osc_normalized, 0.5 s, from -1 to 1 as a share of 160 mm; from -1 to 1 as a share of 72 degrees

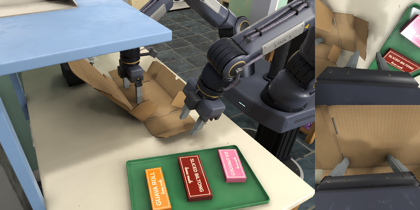R 592 -82 15, 1 0 -100, -8 100 0, 109. L 532 239 85, 21 -26 -94, -5 96 -28, 47. Base. Camera 829 719 542, -32 -75 -58, -92 40 -1

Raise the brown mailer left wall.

[0.000, 0.000, 0.000, 0.000, 0.000, 0.000, -1.00, 0.007, -0.137, -0.343, -0.183, 0.013, -0.005, 0.99, 0.000, 0.000, 0.000]
